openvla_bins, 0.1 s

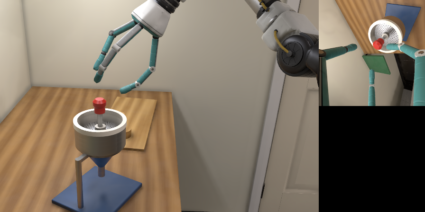R -121 -65 841, -62 76 21, 53 60 -60, 82, tips 0 -48 199, 41 24 200, -41 24 199. Base. Camera 617, 5 -91 -41

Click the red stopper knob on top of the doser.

140 124 128 128 128 128 123 128 128 128 128 128 128 128 128 128 128 128 128
